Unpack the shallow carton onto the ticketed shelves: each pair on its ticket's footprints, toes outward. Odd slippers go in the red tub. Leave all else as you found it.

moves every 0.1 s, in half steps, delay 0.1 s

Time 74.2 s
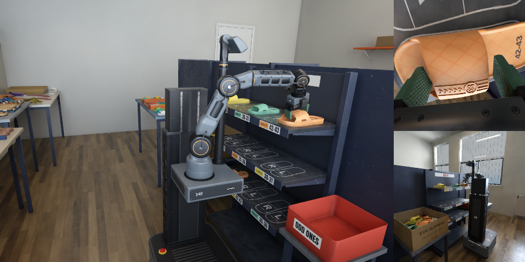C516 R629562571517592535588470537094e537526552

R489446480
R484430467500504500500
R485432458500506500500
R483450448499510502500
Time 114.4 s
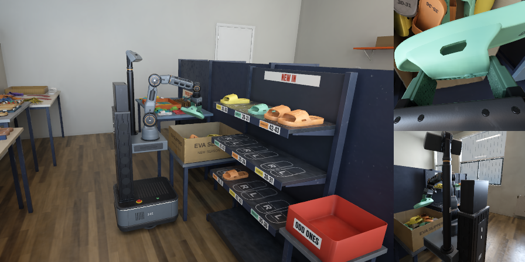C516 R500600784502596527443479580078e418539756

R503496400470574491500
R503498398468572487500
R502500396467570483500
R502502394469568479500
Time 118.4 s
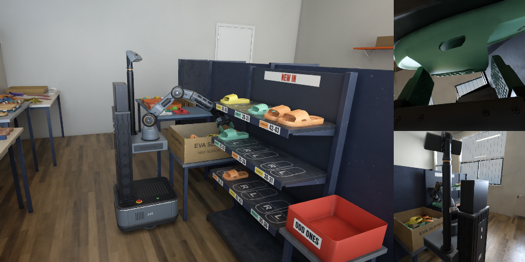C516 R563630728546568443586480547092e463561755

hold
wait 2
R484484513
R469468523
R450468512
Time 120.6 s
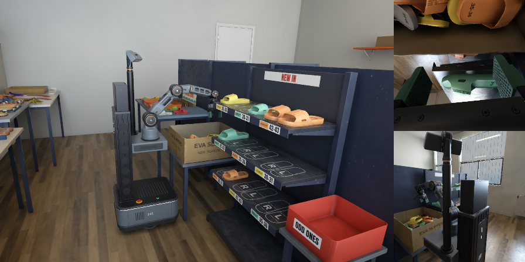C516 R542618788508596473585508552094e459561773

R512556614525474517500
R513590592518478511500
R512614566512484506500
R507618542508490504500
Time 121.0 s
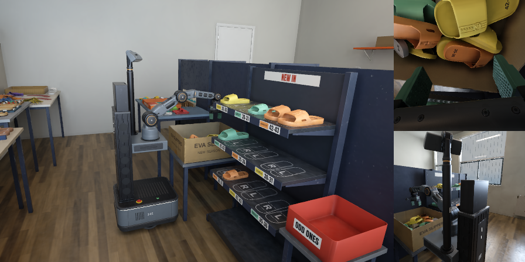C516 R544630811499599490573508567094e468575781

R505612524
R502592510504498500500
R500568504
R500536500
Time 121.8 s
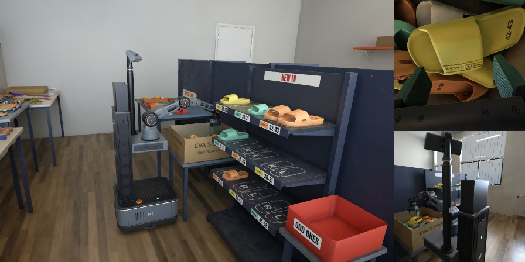C516 R545658817498600494570506571094e472586785

R498542502500498502500
R498550502
R498540500500498500500
R498534498
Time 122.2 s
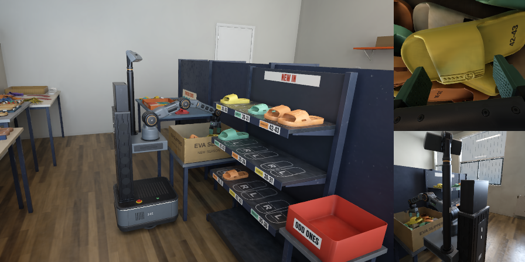C516 R545665817497600494570506572094e474589785

R500528498
R500516498
R500504500
hold
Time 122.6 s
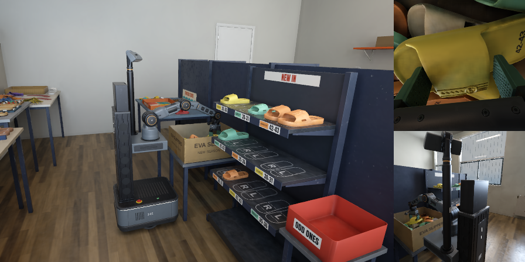C516 R545671817497600494569507572094e474591786

R500500500500500500460
R500500500500500500460
R500500500500500500460
R500500500500500500460
R500500500500500500460
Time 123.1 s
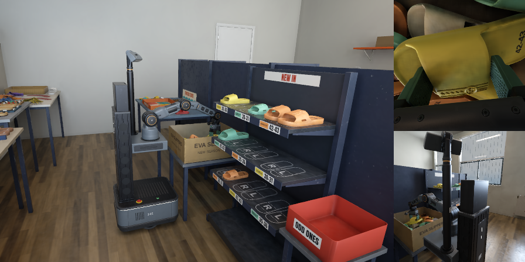C516 R545671817497600494569506572083e474591786

R500500500500500500490
R500496500500500500490
R498476500500500500490
R496454498
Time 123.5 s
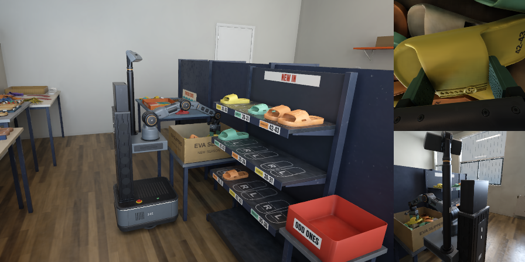C516 R544670817497600494569507572078e474591786

R496436498
R496434498
R498456498
hold
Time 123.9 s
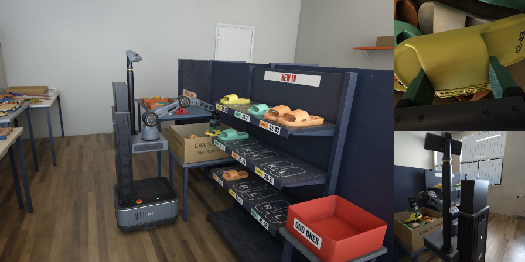C516 R544657816497600494569506572078e472585785

R500500500
hold
R500494500
R498470498
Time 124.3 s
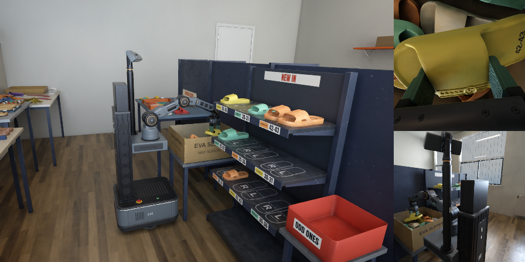C516 R544657816497600494569507572078e472584784

R496440498
R494410496
R494392492
R491378484502498500500
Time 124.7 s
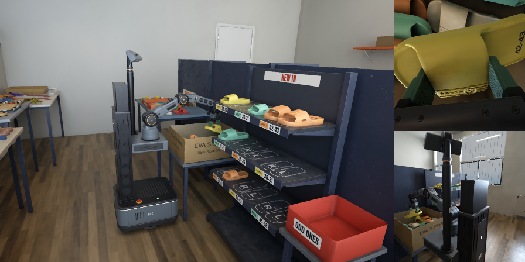C516 R543642816497600494569506572078e469579783

R489374474504498500500
R485374460508498500500
R482380447510498500500
R478386437512496498500
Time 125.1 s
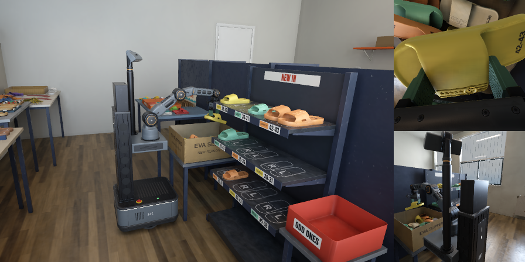C516 R540616809498600498568503574078e464569778

R478392431512496496500
R473396425514496492500
R473400421516498489500
R469402417516498487500
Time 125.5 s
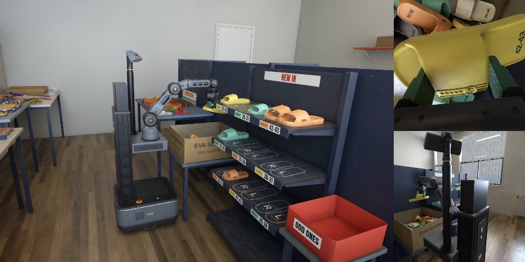C516 R535593794502600508565492575078e455556768

R467404415514498486500
R465406415513496484500
R463406415513496480500
R459408417511496476500
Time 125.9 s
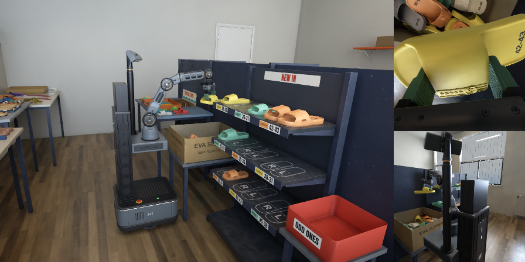C516 R528572775513597520562476575078e441546758

R455406417509494474500
R453408418507492474500
R451412420503490472500
R450418430501488472500
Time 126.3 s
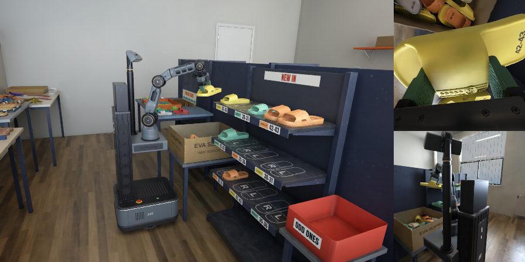C516 R518552757531591528551459576078e427541752

R452426440497490476500
R462440451495492480500
R471456465495492484500
R483476481
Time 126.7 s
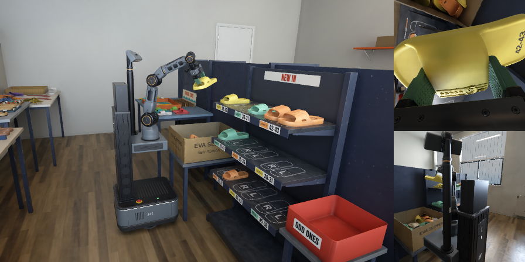C516 R509537745545585529538453580078e418539751

hold
hold
hold
hold
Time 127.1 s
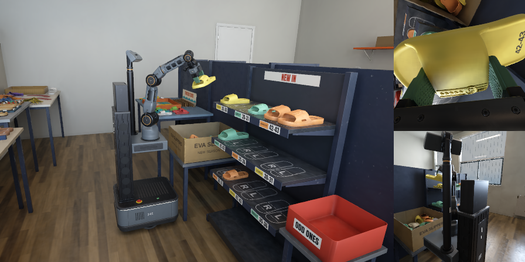C516 R507535743546584529536453581078e417539751

B499500504
B497500511
B495500521
B493500530
R500500502 B491500538
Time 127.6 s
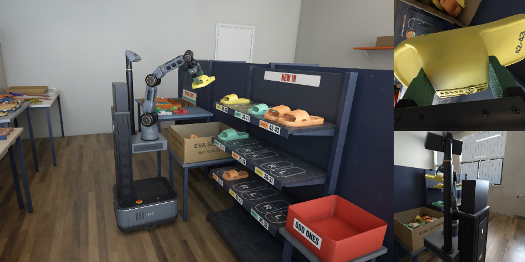C516 R506535746545584530534453582078e416539751

B489500545
B488499552
B486499559
R500498502 B484499564
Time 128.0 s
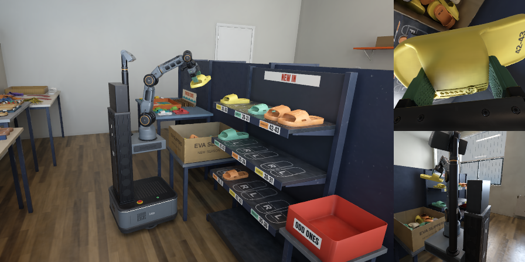C516 R502535760540584536523453585078e411539752

B483499568
B482499573
B482499577
B481498581
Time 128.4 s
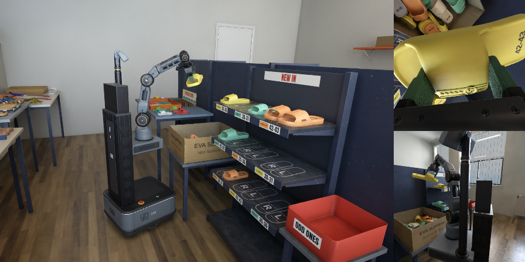C516 R491535778532584543505453588078e403539752

B480498583
B479498583
B480498582
B480498582
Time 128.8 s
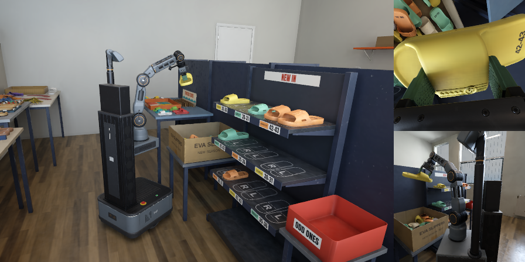C516 R473535797521584550483453587078e395539750

B481498580
B481498577
B482498573
B483498569
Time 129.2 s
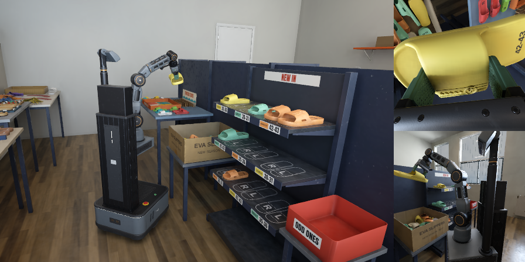C516 R451535811508584553463453580078e387539747

B484499565
B485499559
B487499553
B489499547
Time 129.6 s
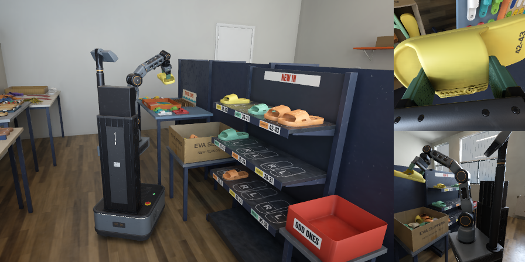C516 R431535818497584554448453571078e381539742

R502500499 B491499540
B492499532
B494499524
B496499516
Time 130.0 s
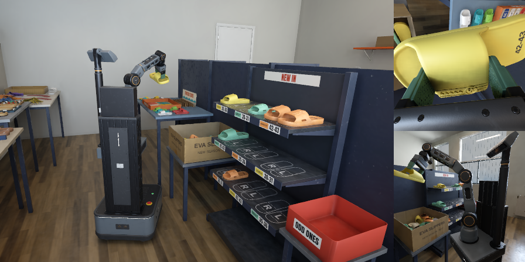C516 R419535820491584553439453564078e378539739

hold
R502498499 B496499500
B489499494
B479500487
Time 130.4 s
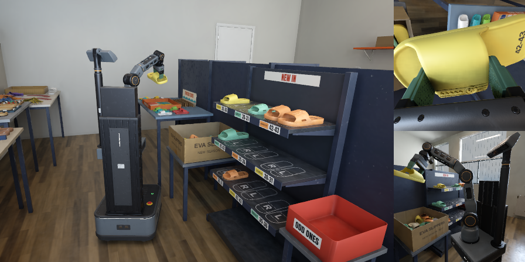C516 R416535820489584553437453562078e377539737

B470500478
B461501471
B453501467
R501498497 B446502463
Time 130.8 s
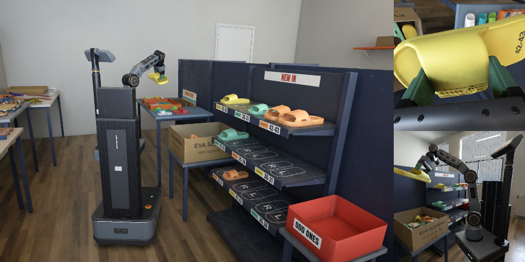C516 R420535806491584553440453565078e378539725

B441502460
B436503458
B433503457
B431504456
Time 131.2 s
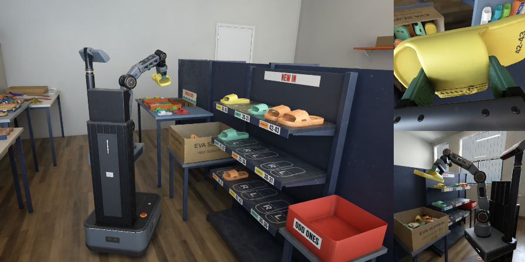C516 R429535775497584554447453571078e379539699

R500500500 B431504457
B432504459
B434503463
B437503465
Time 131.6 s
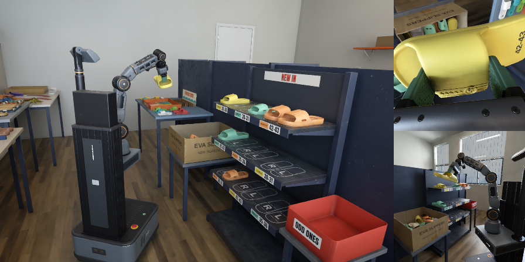C516 R436535737504584554457453577078e376539668

B442503468
B449503471
B456502477
B464502483
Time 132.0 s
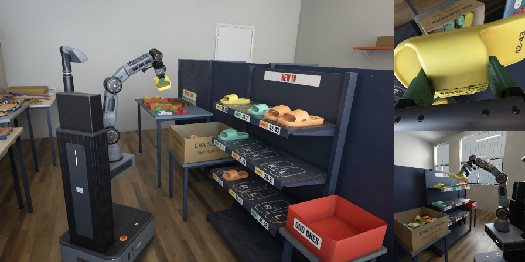C516 R437535704510584553465453581078e371539643

R499500501 B473501487
R499500504 B483501492
B492501497
B502501495
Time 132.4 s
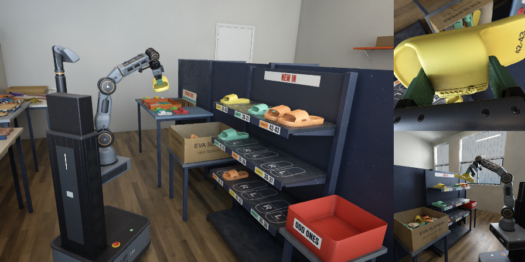C516 R436535689512584553469453582078e367539631

B512501487
B522501474
R503500500 B531500460
B540499449
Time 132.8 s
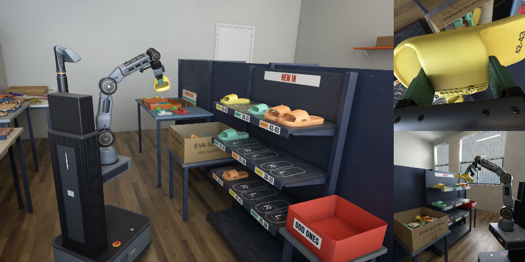C516 R439535692513584552470453583078e369539634

B548498442
R502500501 B555497436
B560496430
B564495426
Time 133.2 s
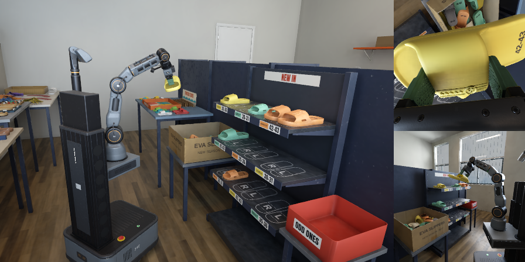C516 R459535695521584550483453587078e381539649

B567495425
B569494424
B570494425
B568494427
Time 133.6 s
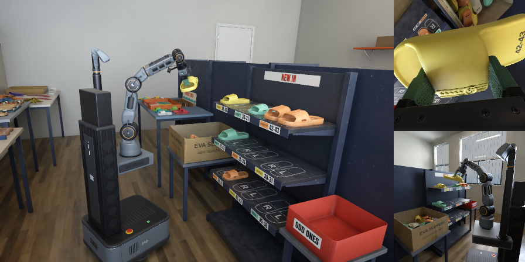C516 R488535695531584544503453588078e402539667

B565495433
B560495438
B555496444
B548496452
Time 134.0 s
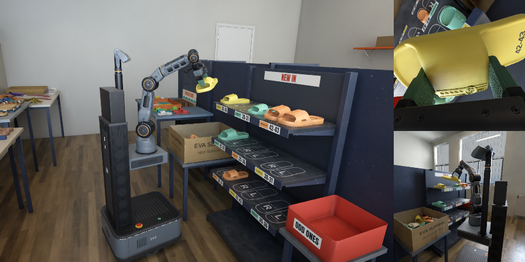C516 R517535689540584536521453586078e426539680

B540497461
B531498470
R498498500 B522498481
B512499490
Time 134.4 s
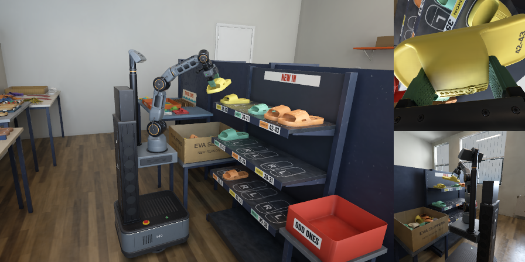C516 R533535682544584531532453582078e443539686

R498498502
hold
hold
hold
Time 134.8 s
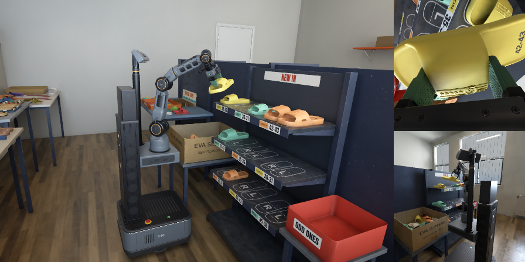C516 R536535683545584530533453582078e445539687

R498508478504508498500 B500500500
R494520452510516496500
R490532428512524496500
R486540414514530494500
